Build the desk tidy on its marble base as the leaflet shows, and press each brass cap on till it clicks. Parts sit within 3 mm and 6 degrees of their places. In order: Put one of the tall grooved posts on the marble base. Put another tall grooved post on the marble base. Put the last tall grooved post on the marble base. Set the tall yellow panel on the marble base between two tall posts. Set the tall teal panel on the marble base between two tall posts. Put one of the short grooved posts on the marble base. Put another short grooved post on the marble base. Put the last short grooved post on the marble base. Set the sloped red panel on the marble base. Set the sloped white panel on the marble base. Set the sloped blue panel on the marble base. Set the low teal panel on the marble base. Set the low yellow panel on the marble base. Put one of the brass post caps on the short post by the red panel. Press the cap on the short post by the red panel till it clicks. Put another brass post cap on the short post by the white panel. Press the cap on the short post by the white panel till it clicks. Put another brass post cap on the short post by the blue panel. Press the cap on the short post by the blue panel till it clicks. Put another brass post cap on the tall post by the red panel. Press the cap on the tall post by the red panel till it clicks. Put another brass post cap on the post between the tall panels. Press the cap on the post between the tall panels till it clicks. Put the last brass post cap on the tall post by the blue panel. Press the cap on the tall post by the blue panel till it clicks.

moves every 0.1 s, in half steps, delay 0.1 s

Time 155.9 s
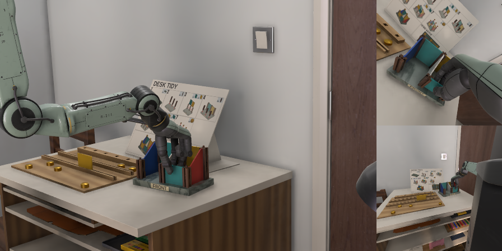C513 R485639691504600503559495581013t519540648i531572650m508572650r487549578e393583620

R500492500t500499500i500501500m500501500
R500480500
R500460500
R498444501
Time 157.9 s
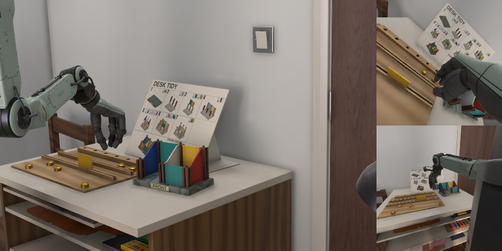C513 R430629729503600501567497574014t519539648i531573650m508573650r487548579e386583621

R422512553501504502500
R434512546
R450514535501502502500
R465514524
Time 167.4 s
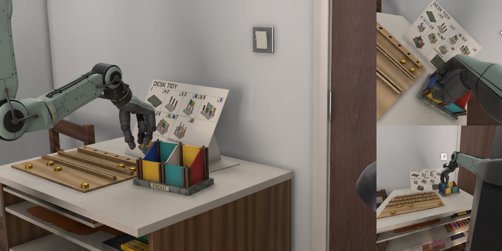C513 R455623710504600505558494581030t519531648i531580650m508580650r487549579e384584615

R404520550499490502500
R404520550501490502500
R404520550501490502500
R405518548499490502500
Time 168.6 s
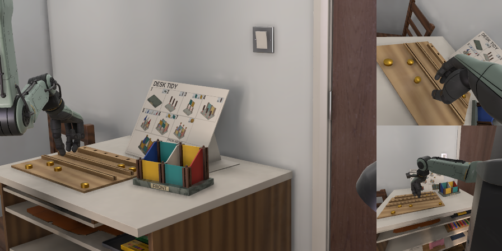C513 R393635741501600502539498592030t519531648i531580650m508580650r487549579e385583625

R404518550499490502500
R406518550501490502500
R413518545501492502500
R422518541499492502500
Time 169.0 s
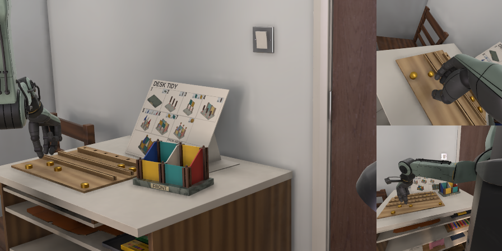C513 R372640752501600500532499595030t519531648i531580650m508580650r487549579e381581637

R436518533499492502500
R457516523
R476512511
R492510502
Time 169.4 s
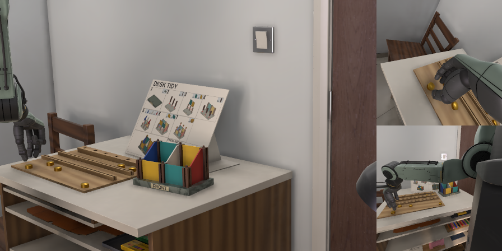C513 R358644760500600499527501596030t519531648i531580650m508580650r487549579e376578647

hold
R501502502
R501500502500498500500
R500500500
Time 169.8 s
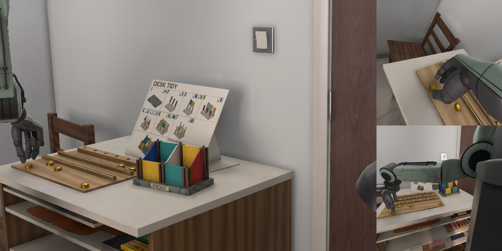C513 R356645760500600500527500596030t519531648i531580650m508580650r487549579e376578648

hold
hold
hold
R502508499
R502518499
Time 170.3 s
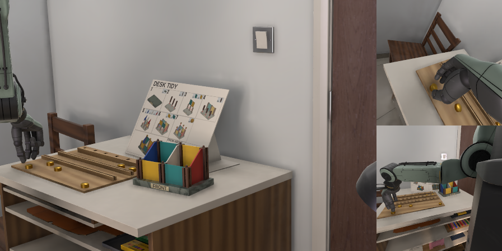C513 R356645760500600500527500596030t519531648i531580650m508580650r487549579e376578648

R502526501
R502528501t500501500i500498500m500498500
R502522499t500504500i500495500m500495500
R501512498m500495500
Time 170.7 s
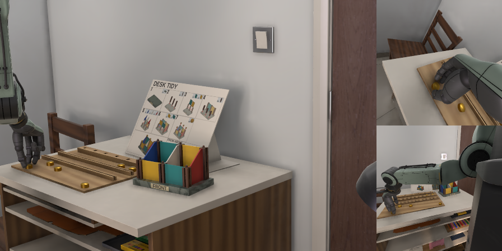C513 R357650760500600499527501596029t519531648i531580650m508580650r487549579e376578648

Rt500504500i500495500m500495500
R499504498t500503501i500495500m500495500
Rt500503501i500494500m500495500
R499504498500500500500t500499500i500494500m500500499
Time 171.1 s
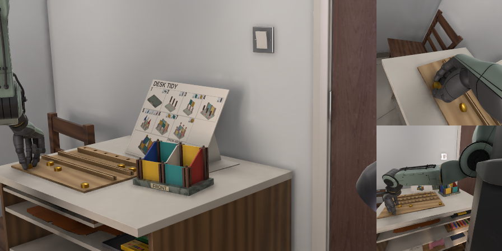C513 R357651760500600500527500596020t519535649i531575650m508574650r487549579e376578649

Rt501506498i499497499m500497498r500500499
Rt502513496i498495498m500494497r500500497
Rt502520494i498493497m499492497r500500496
Rt502518495
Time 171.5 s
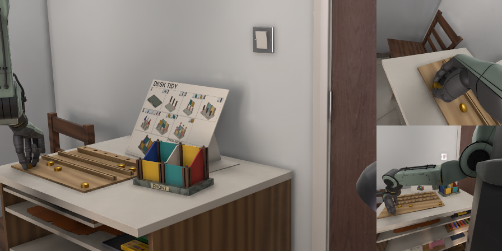C513 R357651760500600500527500596017t519536649i531573650m508573649r487549578e376578648

R501502498t502518495i499491497m499492497r500500497
R501494498r500500497
R501480498r500500497
R508462498i498491497r500501497
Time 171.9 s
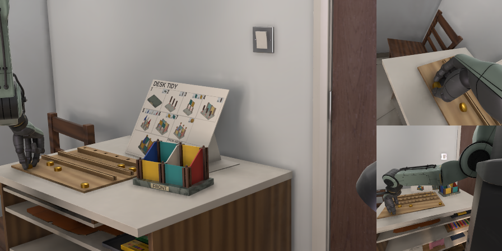C513 R357651760500600500527500596016t519537648i531573650m508572649r487549574e376578648

R519450495r500501497
R537444485
R556446476500498500500r500501497
R577456470
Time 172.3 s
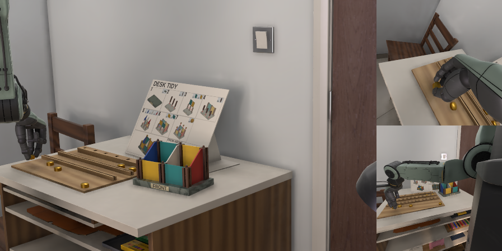C513 R360643759500600500527500596016t519537648i531573650m508572649r487550571e378579644

R590468464500498500500
R592474464r500501499
R590474464498496499500
R592474466
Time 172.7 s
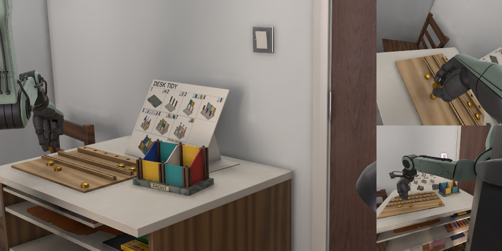C513 R380633751500600501525499597016t519537648i531573650m508572649r487551568e383582635

R595474463499498498500
R597474462499498498500
R597472462500496500500
R597472462
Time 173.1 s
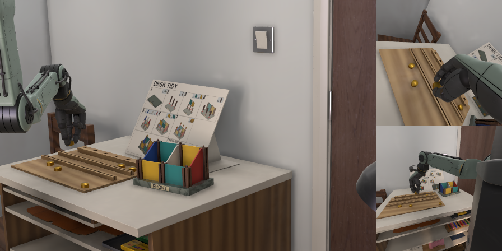C513 R401627743500600500523500597016t519537648i531573650m508572649r487551568e386583628

R597472462499498498500
R599474461
R599476461498498499500
R599480461499496498500
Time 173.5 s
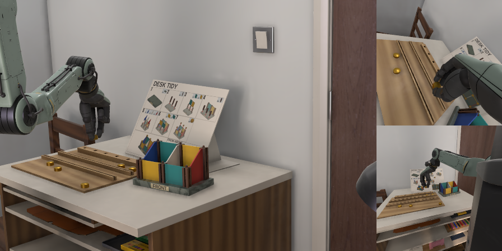C513 R422621734500600501520499598016t519537648i531573650m508572649r487551568e389583626

R599484461
R599490461498498499500
R599492461498498499500
R599494461500498500500
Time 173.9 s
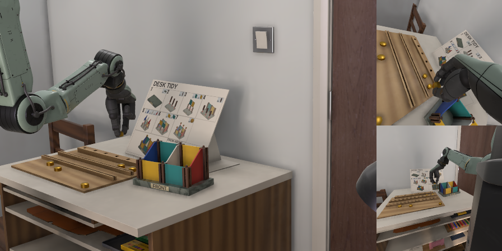C513 R444617726500600501518499598016t519537648i531573650m508572649r487551568e394582628

R601496461500498500500
R601494461499496498500
R599494459
R595494463499498498500t501517495m500493498
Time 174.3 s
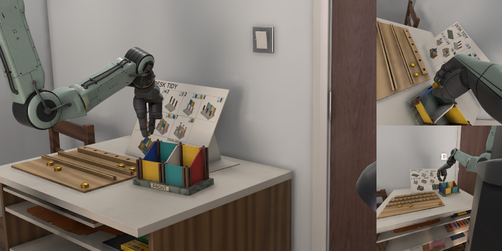C513 R467616717500600501515499599016t519537648i531573650m508572649r487551568e404580632

R592494464
R595494463498498499500
R597496462498496501500
R592500464
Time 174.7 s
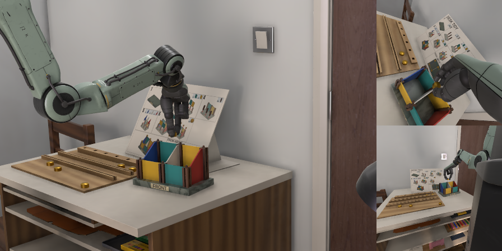C513 R488615709500600501514499599016t519537648i531573650m508573650r487551568e417576635

R582506468499498498500
R562512476
R541516482
R520518490
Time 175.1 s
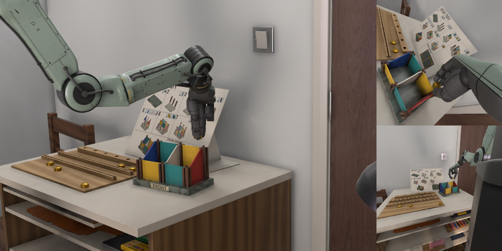C513 R506617702500600500512500599016t519537648i531573650m508573650r487551568e430571636

R508514498
R500508500
hold
hold
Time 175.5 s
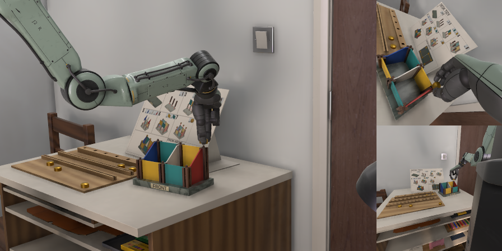C513 R509620701500600500512500599016t519537648i531573650m508573650r487551568e431570636

hold
hold
R498504501502500493500
R496506501503500489500
R496508499502500491500
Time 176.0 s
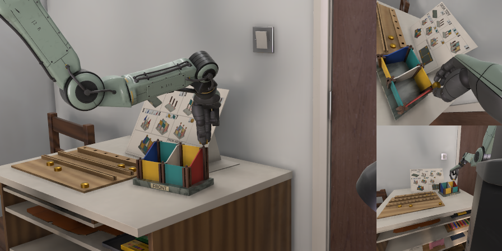C513 R509620701503600501512499599016t519537648i531573650m508573650r487551568e430571635

R498510499
hold
hold
hold
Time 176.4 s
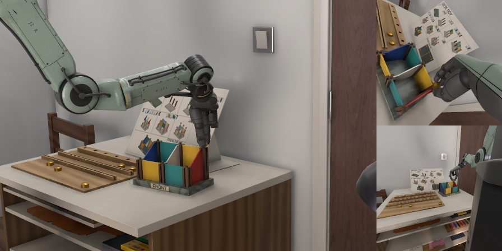C513 R508622701507600501512498599016t519537648i531573650m508573650r487551568e428572635

hold
hold
R500502500
R500506500t502513497i499493498m500494498
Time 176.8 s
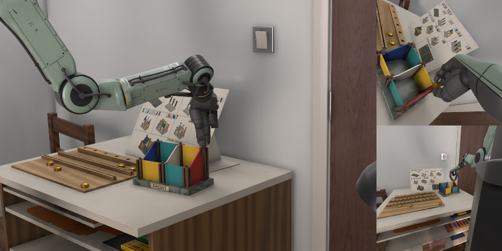C513 R508622701506600501512498599016t519537648i531573650m508573650r487551568e428572635

Rt501504499i499498499m500498499
Rt500499500i500501500m500501500
hold
Ri500501500m500501500
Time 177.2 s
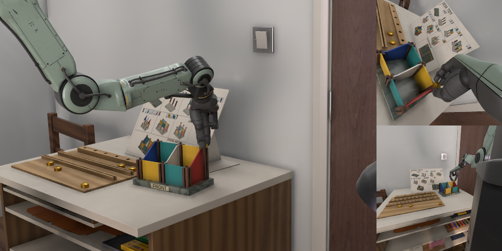C513 R508623701506600501512498599018t519536649i531574650m508573650r487551568e428572635

Rt500499500i500501500m500501500
Rt500497500i500503500m500503500
hold
Rt500498500i500503500m500503500r500499502
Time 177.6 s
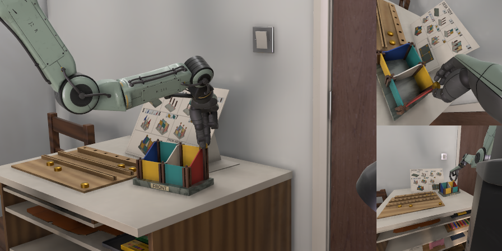C513 R508623701506600501512498599023t519534649i531576650m508576651r487551568e428572635

Rt501501500r500499506
R500498500t501503500i500497500m500497499r500497512
R502492499499500504500t501506500i500496500m500496499
R501486498498500507500t501504499i499497499r500499505
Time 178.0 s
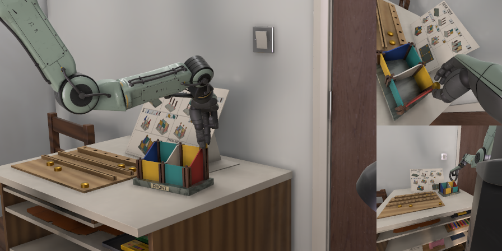C513 R508623701506600501512498599023t519535649i531576650m508576650r487549577e428572635

R501488498498500509500t500501500i500498500r500500501
R502496499498500509500t500502500i500495500m500496500
R502508499i500496500m500495500
R500518500t500504500i500495500
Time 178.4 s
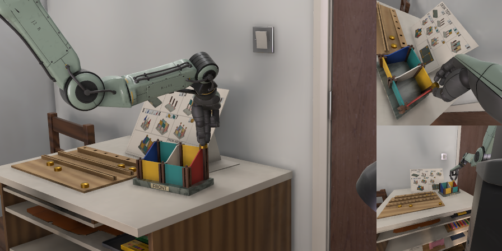C513 R508621701500600500512500599015t520538648i531572650m508572650r487548579e431570636

R498522501t500504500i500499500m500502500
R498526499t500503499i500498499m500499499
R499536498t501505498m500497499r500500498
R499542498i499497499r500500497
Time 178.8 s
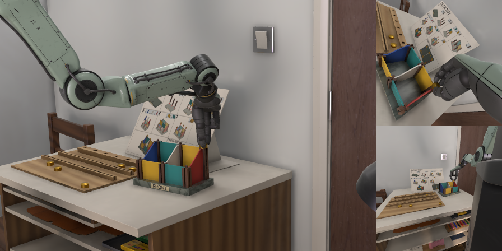C513 R508622701501600501512499599012t519539648i531571650m508571649r487548579e431570636

Rt501505499r500500497
R498540499r500501497
hold
hold
R497544497
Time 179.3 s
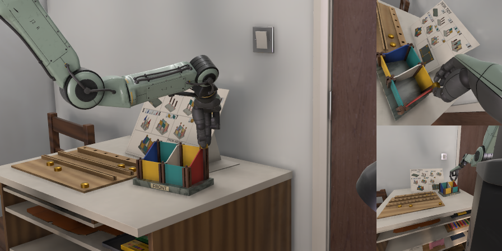C513 R509623701501600501512499599013t519538648i531572650m508570649r487549575e432570636

R498540499
Rt501511498i499494499r500500499
Ri499493498r500500498
R498504499t500512497m500497499
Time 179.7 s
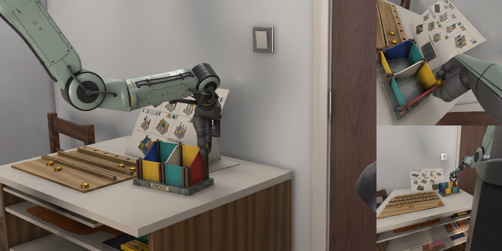C513 R509629701500600500512500599016t520536649i531573651m508570649r487549575e431570636

Rt500513496i499492497m500496498r500501498
hold
Rt500514496i498491497m500495498r500501498
Rt500515496
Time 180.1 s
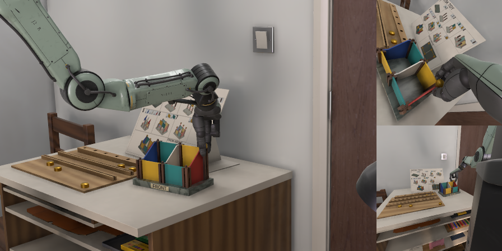C513 R509629701500600500512500599015t520537649i531573650m508570649r487550572e431570636

R498500499t500516496i498490497m499494498r500500498
R499496498
R500496500t500508498i499495499m500497499
Rt500499500i500499500m501500500r500500501
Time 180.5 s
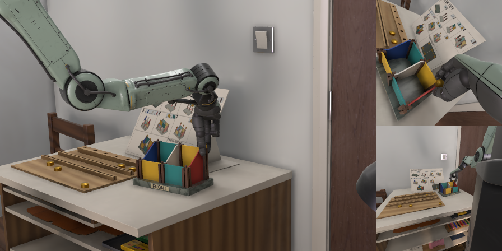C513 R508628701500600500512500599015t520537649i531573650m508570650r487550570e431570636

Ri500501500m501501500
Rt500499500
Ri500501499m500501499
Rt500499499i500501499m500502499
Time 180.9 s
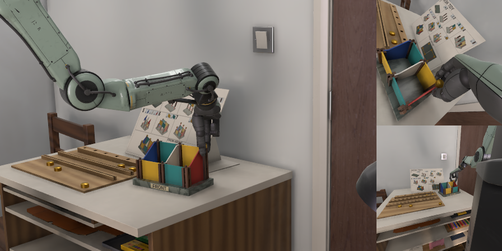C513 R508628701500600500512500599018t520535649i531574651m509571650r487550571e431570636

Rt500495499i500506499m500507499r500500501
Ri499507500m500508501r500499504
Rt500496500i499505500r500499506
Rt500500501i500501500r500499506
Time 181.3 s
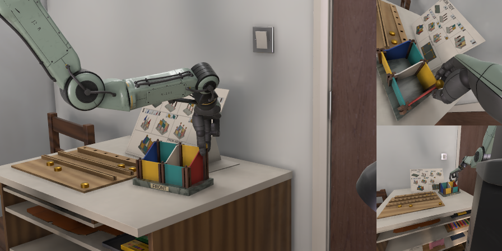C513 R508628701500600500512500599028t519531648i531579650m509577649r487550572e431570636

R500488500t500502500i500499500r500499504
R501472502t500501500i501500500m500499500r500499503
R501472502t500504500i500497500m500496500
Rt500504500i500495500m500495500
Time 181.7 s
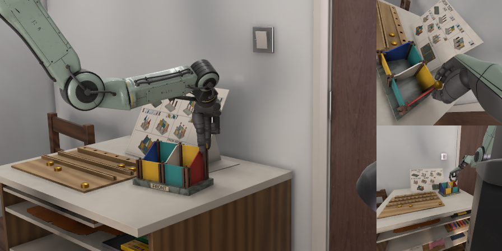C513 R508625701500600500512500599029t520532648i531580650m509580650r487548579e431570636

R500498500t500504500m500494500
Rt500504500i500495500m500494500
Rt500501500i500495500m500494500
Rt500499500i500495500m500500499
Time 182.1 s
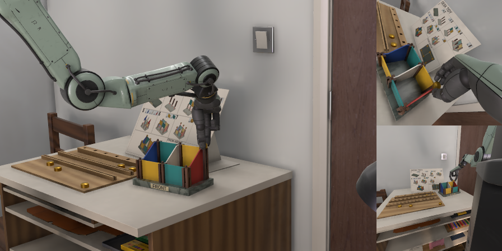C513 R508623701500600500512500599020t520535649i531575650m509574650r487548580e431570636

Rt500502500i500499500m499498499
Rt501510498i499498499m499496498r500500499
Rt501516496i499496498m499492497r500500496
Ri499495498
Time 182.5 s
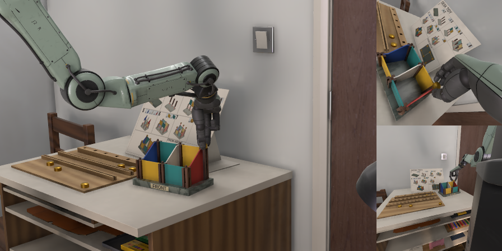C513 R508623701500600500512500599019t520535649i531573650m508572650r487548579e431570636

Ri499494498r500500496
Rr500500497
Rr500500497
Rr500500497
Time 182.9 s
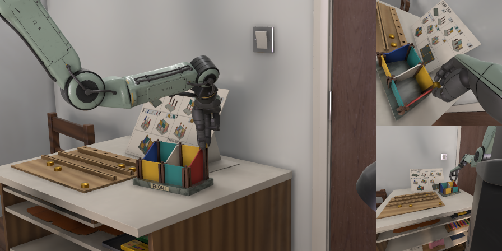C513 R508623701500600500512500599017t520536649i531573650m508572650r487548574e431570636

Rr500501497
hold
Rr500501497
R500492500
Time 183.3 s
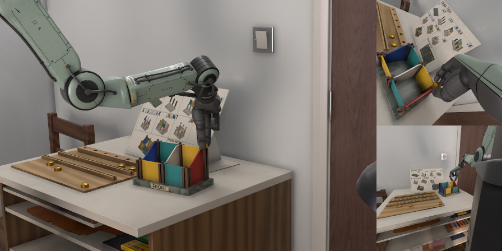C513 R508623701500600500512500599017t520536649i531573650m508572650r487549571e431570636

R500482500
R500466500r500502498
R499452498500498500500
R492444494500494500500i499493498m500492497
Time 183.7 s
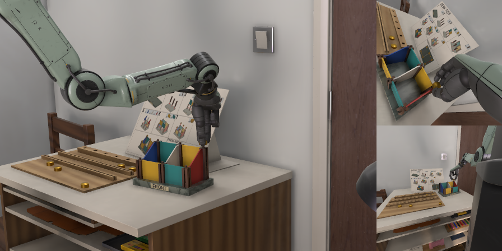C513 R508620701500600500512500599017t520536649i531573650m508572650r487550568e431570636

R484444488500490500500t501515496i499492498m500491497
R470460475500484500500t501517495
R457484464501476502500t501518494i498492497m500490496
R445506453501468502500t501518495
